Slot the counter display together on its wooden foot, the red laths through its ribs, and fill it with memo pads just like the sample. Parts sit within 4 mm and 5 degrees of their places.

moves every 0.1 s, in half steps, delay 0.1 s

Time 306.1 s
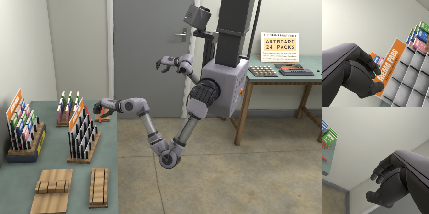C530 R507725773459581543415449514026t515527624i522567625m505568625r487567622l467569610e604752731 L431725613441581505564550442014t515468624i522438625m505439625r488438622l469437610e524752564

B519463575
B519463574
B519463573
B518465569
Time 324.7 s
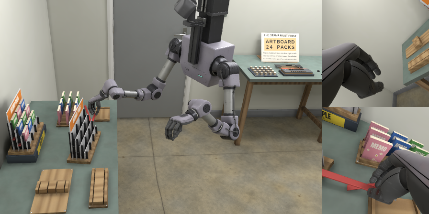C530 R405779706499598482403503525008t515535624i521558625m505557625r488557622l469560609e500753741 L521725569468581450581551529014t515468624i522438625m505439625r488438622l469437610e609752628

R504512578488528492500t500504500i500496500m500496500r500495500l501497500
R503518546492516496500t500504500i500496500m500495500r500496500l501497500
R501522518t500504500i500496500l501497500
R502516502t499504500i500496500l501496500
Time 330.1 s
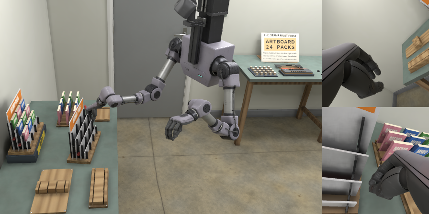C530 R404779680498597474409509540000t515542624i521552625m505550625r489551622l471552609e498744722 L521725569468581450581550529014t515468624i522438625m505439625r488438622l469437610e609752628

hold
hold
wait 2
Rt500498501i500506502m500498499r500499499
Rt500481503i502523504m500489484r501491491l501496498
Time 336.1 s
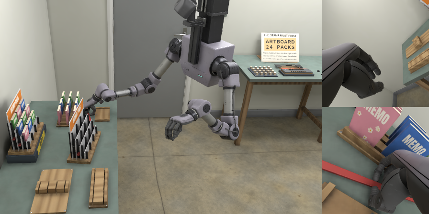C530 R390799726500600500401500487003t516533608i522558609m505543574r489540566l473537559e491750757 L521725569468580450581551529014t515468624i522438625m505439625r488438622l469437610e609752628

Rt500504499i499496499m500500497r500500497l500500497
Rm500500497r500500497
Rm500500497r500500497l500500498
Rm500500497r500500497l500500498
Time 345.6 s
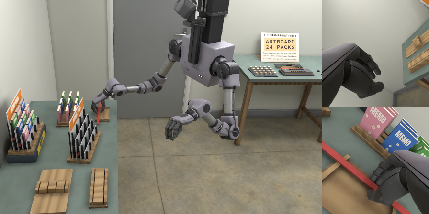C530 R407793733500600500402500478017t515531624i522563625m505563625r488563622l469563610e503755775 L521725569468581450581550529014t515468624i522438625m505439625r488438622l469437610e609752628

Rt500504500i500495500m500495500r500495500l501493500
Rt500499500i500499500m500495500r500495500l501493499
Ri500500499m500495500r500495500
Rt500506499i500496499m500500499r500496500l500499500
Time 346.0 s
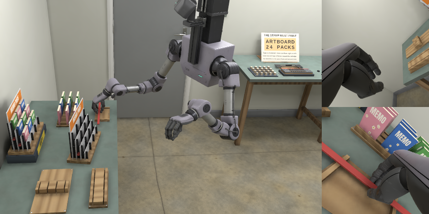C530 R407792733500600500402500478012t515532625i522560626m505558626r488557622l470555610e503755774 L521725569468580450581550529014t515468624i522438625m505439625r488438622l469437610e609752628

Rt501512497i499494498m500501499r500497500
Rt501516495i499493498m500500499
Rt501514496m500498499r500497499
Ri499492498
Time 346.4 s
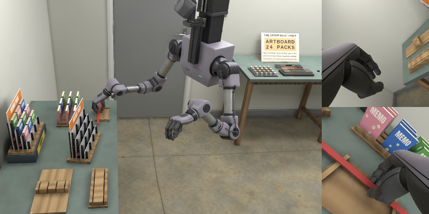C530 R407792733500600500402500478010t515533625i521559625m505558625r489555623l470554610e503755774 L521725569468581450581550529014t515468624i522438625m505439625r488438622l469437610e609752628

R500502500r500496498
hold
hold
R500494500
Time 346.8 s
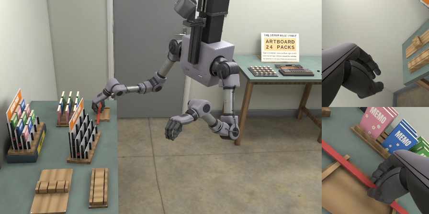C530 R407792733500600500403500478010t515533625i521558626m505557625r489554622l470554610e503755774 L521725569468580450581551529014t515468624i522438625m505439625r488438622l469437610e609752628

R500486500
R500478500
R500476500
R500470500
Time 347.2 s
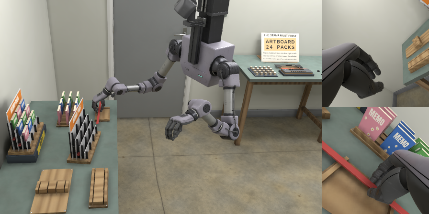C530 R407790733500600500402500478010t515533625i521559626m505557625r489554622l470554610e503755775 L521725569468581450581550529014t515468624i522438625m505439625r488438622l469437610e609752628

R500468500
R500478500
hold
hold
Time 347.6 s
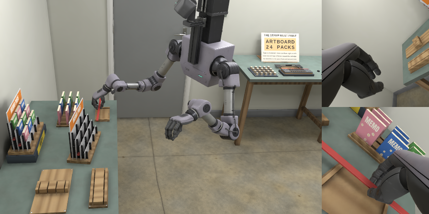C530 R407784733500600500402500478010t515533625i521559626m505557625r489554622l470554610e501754776 L521725569468580450581551529014t515468624i522438625m505439625r488438622l469437610e609752628

hold
R492490488500504500500
R483476470498508500500
R474460447496512500500
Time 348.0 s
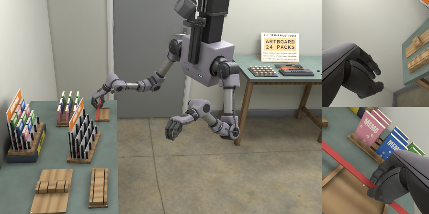C530 R406783731500600500402500480010t515533625i521559626m505557625r489554622l470554610e500754775 L521725569468581450581550530014t515468624i522438625m505439625r488438622l469437610e609752628

R468450433496514502500
R472456427496514502500
R478470433498510500500i499492497m500499500r500498499
R488484448
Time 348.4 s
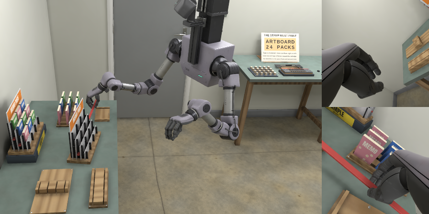C530 R400774717499600496401499489010t515533625i521559626m505557625r489554622l470554610e495752757 L521725569468580450581551530014t515468624i522438625m505439625r488438622l469437610e609753628

R495496468500502500500
R500500486
R500500496
R500500500
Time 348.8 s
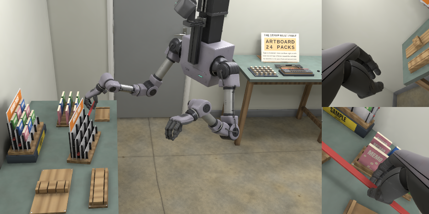C530 R399772711499600496400499491010t515533625i521558626m505558625r489555622l470554610e493751748 L521725569468580450581550529014t515468624i522438625m505439625r488438622l469437610e609752628

hold
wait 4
R498502496
R498502492
R498502488
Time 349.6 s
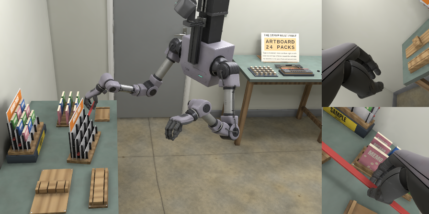C530 R399773710499600496400499491010t515533625i521558626m505558625r489555622l470554610e493751748 L521725569468581450581550530014t515468624i522438625m505439625r488438622l469437610e609752628

R500502484
R500502484
R500500484
R500500488
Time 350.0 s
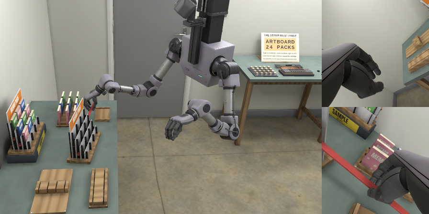C530 R398773707499600496400499491010t515533625i521558626m505558625r489555622l470554610e493750745 L521725569468580450581550529014t515468624i522438625m505439625r488438622l469437610e609752628

R500500490
R500500494
hold
hold
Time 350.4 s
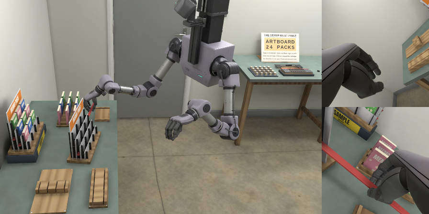C530 R398773705499600496400499491010t515533625i521558626m505558625r489555622l470554610e493750743 L521725569468580450581550529014t515468624i522438625m505439625r488438622l469437610e609752628

R500498492
R499498480500500502500
R499498470
R499500464502502502500
R499498462
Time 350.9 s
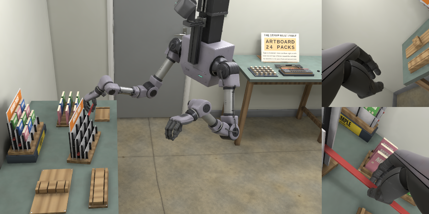C530 R398773702499600496400498491010t515533625i521558626m505558625r489555622l470554610e494749739 L521725569468580450581550530014t515468624i522438625m505439625r488438622l469437610e609752628

R499498460
R499498462502500502500
R499498462
R499500468
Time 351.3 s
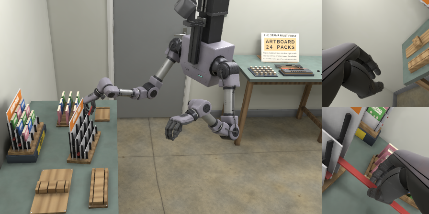C530 R398772693497600498400497492010t515533625i521558626m505558625r489555622l470554610e494746731 L521725569468580450581550530014t515468624i522438625m505439625r488438622l469437610e609752628

R499498478
R500500490
R500500496500502500500
hold
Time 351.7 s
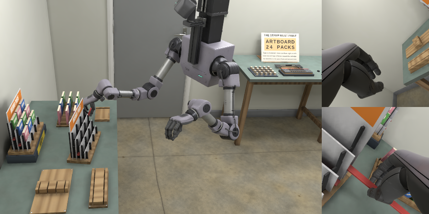C530 R398772688497600498400497492010t515533625i521558626m505558625r489555622l470554610e494745727 L521725569468580450581551529014t515468624i522438625m505439625r488438622l469437610e609752628

hold
R502500496
R502500492
R500500488t501512496i499491496
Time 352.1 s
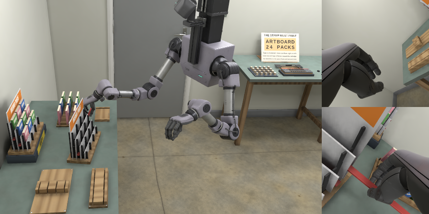C530 R398772688497600498400497493010t515533625i521558626m505558625r489555622l470554610e494744727 L521725569468581450581550529014t515468624i522438625m505439625r488438622l469437610e609752628

R500500488
R500500488
R500500490
R500500494
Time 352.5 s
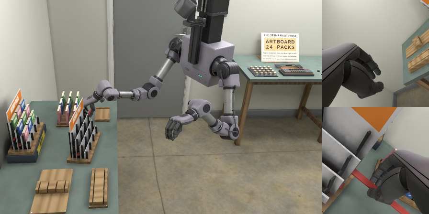C530 R398772685497600498400497493010t515533624i521558625m505558625r489555622l470554610e494743725 L521725569468580450581550529014t515468624i522438625m505439625r488438622l469437610e609752628

hold
hold
R500500492
R497500482
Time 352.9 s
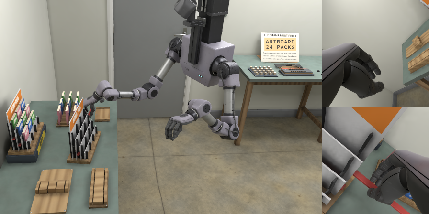C530 R398772684497600498400497493010t515533624i521558625m505557625r489555622l470554610e494743724 L521725569468581450581550530014t515468624i522438625m505439625r488438622l469437610e609752628

R497500478
R497500482500498498500t501509497i500494498r500498499
R500500490t500503500i500498500r500499500
R500500496500500500500t500499500i500501500m500501500r500501500
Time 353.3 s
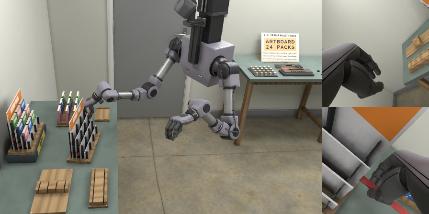C530 R397772680498600498400498492010t515533624i521558625m505557625r489554622l470554610e493741722 L521725569468580450581550529014t515468624i522438625m505439625r488438622l469437610e609752628

Rl500501500
Ri500501499m500502500r500501500l500502500
Rt500499500i500501500m500502500r500502500
Rt500497500i500503500m500503500r500503500l499504500
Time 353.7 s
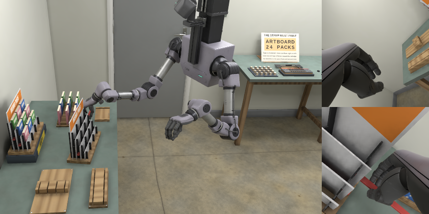C530 R397772680498600498400498492014t515531625i522560625m505559625r488556622l470555610e493741721 L521725569468581450581550529014t515468624i522438625m505439625r488438622l469437610e609752628

Rt500495500i501506500m500507500r499508500l499506500
Rt500497500r499510500
Rl499506500
Rl499507500
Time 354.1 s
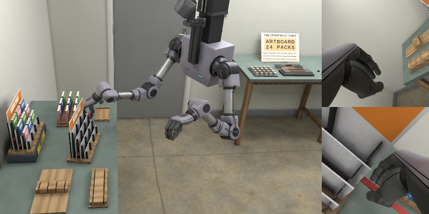C530 R397772680498600498400498492024t515527625i522565625m505566625r488565622l469561610e493741721 L521725569468581450581550529014t515468624i522438625m505439625r488438622l469437610e609752628

Rr500501500
hold
hold
R500488504
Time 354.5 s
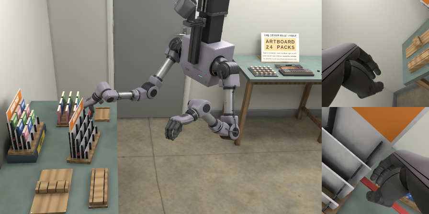C530 R397772680498600498400498492024t515527625i522566625m505566625r487567622l468567610e493741721 L521725569468581450581550529014t515468624i522438625m505439625r488438622l469437610e609752628

R500476512498504500500t500503499m500499500r500498500l501497500
R501478540492516498500t500507499i500497500m500495500r501494500l501494500
R502488572488526496500t500506500
R505498592484532494500i500496500m500495500r501494500l501494500
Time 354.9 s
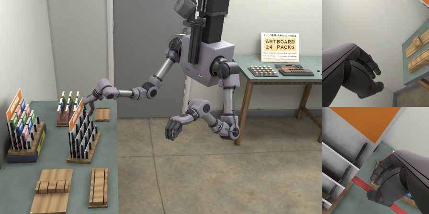C530 R398768686498600494400498500018t515531624i522565625m505563625r488563622l469563610e493742723 L521725569468580450581551529014t515468624i522438625m505439625r488438622l469437610e609752628

R505502600482536493500t500503500i500496500m500495500r501494500l501494500
R505502602482536493500t500504500i500496500m500495500r501494500l501494500
R505502602484536492500t500504500i500496500m500495500r501494500l501494500
R507508588486532494500t500504500i500496500m500495500r501494499l501495500
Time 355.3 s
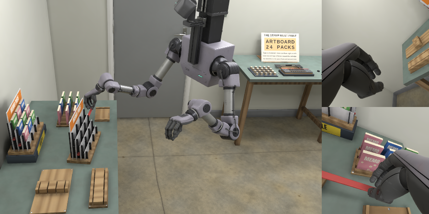C530 R399769707499598481404504526008t515536624i522560625m505557625r488556622l470556610e493749740 L521725569468581450581551529014t515468624i522438625m505439625r488438622l469437610e609752628

R504512574488528496500t500505500i500496500m500495500
R503520546494516496500t500505500i500496500m500495500
R501522520498506498500t500505500i500496500m500497500r500499500
R500516502i500496500
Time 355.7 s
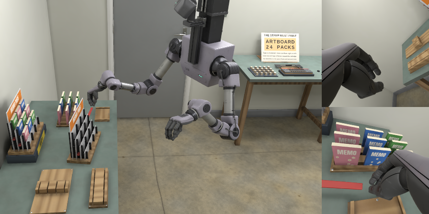C530 R400772720498597474409510541000t515541625i521555625m505551625r489551621l471552610e493751754 L521725569468581450581550529014t515468624i522438625m505439625r488438622l469437610e609752628

Rt500502499i500499500
Rt501506498i500498499m500498499
Rt501505498
hold
R500500494
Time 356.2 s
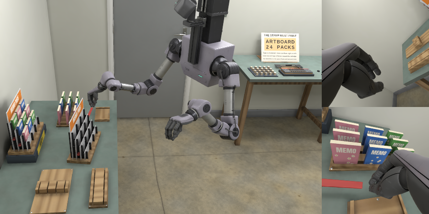C530 R400773720498597474409510541000t515543624i521554625m505551626r489551621l471552610e494752755 L521725569468580450581550529014t515468624i522438625m505439625r488438622l469437610e609752628

R500498486
R499498472
R499500462
R497500454
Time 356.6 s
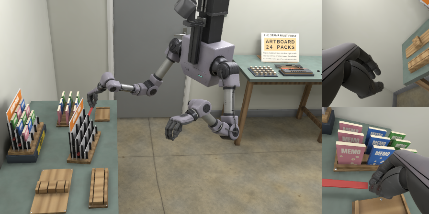C530 R400773716498597474409510541000t515543624i521554625m505551626r489551621l471552610e494751751 L521725569468580450581550530014t515468624i522438625m505439625r488438622l469437610e609752628

R497500452t501506498i500497499m500498499
R499500452
R499500456t500505499i500498499
R499500468
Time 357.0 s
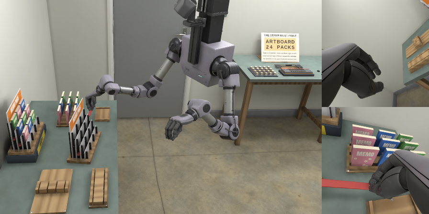C530 R399773706498597474409510541000t515543624i521554625m505551625r489551621l471552610e494750742 L521725569468580450581550530014t515468624i522438625m505439625r488438622l469437610e609752628

R499500476
R497500482t501505498i500497499
R500500486t501506498
R500500492t501508497i500496499m500497499
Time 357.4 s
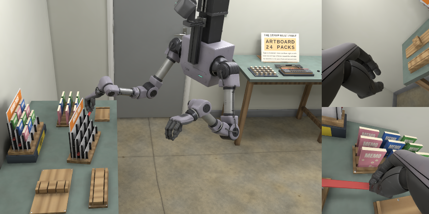C530 R399773701498597474409510541000t515544624i521554625m505551625r489551621l471552610e493748736 L521725569468580450581550530014t515468624i522438625m505439625r488438622l469437610e609752628

hold
Rt501508497
Ri500495498
R500500500t501510496m500496498
R500500488i500494498
R499500476
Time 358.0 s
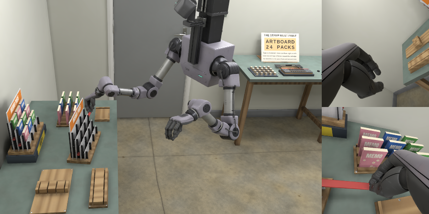C530 R399773700498597474409509541000t515544624i521554625m505551626r489551621l471552610e493748735 L521725569468581450581550529014t515468624i522438625m505439625r488438622l469437610e609752628

R499500462
R497500454
R497500452
R499498454
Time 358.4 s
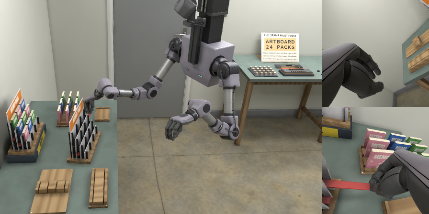C530 R398773693499597474409510541000t515545624i521554625m505551626r489551621l471552610e493745729 L521725569468580450581550530014t515468624i522438625m505439625r488438622l469437610e609752628

R499500458
R497500464
R497500472
R499500478
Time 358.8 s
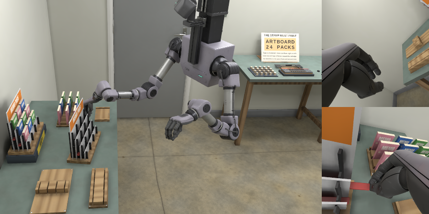C530 R398773683498597474409510541000t515545624i521554625m505551626r489551621l471552610e492741723 L521725569468580450581550530014t515468624i522438625m505439625r488438622l469437610e609752628

R500500484
R500500488
hold
hold
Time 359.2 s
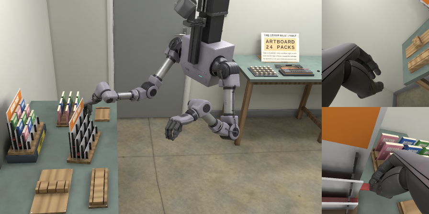C530 R397773680498597474409509541000t515545624i521554625m505551626r489551621l471552610e492739720 L521725569468580450581550529014t515468624i522438625m505439625r488438622l469437610e609752628

hold
R500500496t501503499i500498499m500498499
R500500492
R500500488t501503499
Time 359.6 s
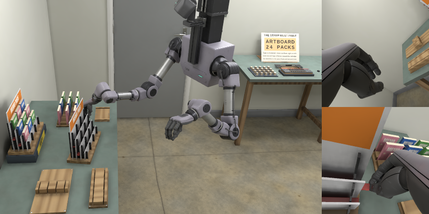C530 R397773679498597474409509541000t515544624i521554625m505551626r489551621l471552610e492739720 L521725569468581450581550530014t515468624i522438625m505439625r488438622l469437610e609752628

R500500486
R500500488
R500500492
R500500496
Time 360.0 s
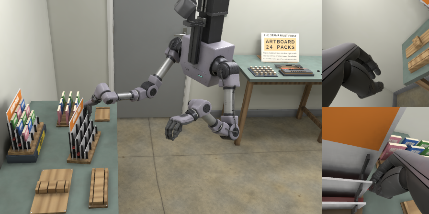C530 R397773676498597474409510541000t515543624i521554625m505551626r489551621l471552610e492738718 L521725569468580450581550529014t515468624i522438625m505439625r488438622l469437610e609752628

hold
hold
R500490516
R501478530
R501468532
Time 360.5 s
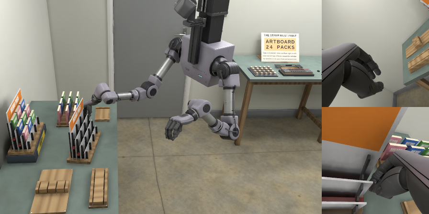C530 R398772677498597474409509541000t515543624i521554625m505551626r489551621l471552610e492738718 L521725569468580450581551529014t515468624i522438625m505439625r488438622l469437610e609752628

R501462522
R500474510
hold
hold
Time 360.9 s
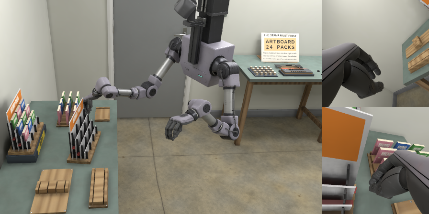C530 R398765682498597474409509541000t515543624i521554625m505551626r489551621l471552610e491739721 L521725569468580450581551529014t515468624i522438625m505439625r488438622l469437610e609752628

hold
Rt500502500i500501501
Rt499490502i501514503m500493493r500497497l500499499
Rt499474504i502525504m500487474r501486483l502490493
Rt498458501i504541500m500490458r501484462l504481475
